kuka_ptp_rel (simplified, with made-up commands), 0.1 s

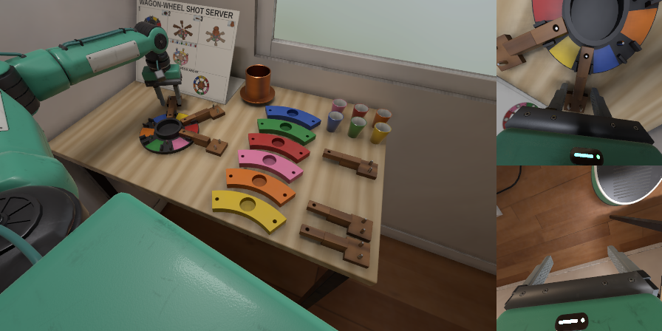R joints 30 117 -29 131 -70 78 -154, 337 -469 969, 0 0 -100, 0 100 0, 110. L joints 83 76 -87 79 89 -86 42, 560 632 842, 1 0 -100, -63 78 -1, 46. Torso joints 530. Base. Head 32 50. Camera 118 41 1316, 54 33 -77, 52 -85 0

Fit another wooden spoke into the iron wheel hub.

R: PTP_REL {A1 -0.05, A2 -0.04, A3 0.08, A4 -0.03, A5 0.00, A6 0.04, A7 0.03}
L: PTP_REL {A1 0.80, A2 -0.32, A3 0.95, A4 1.55, A5 -0.11, A6 -1.77, A7 3.10}
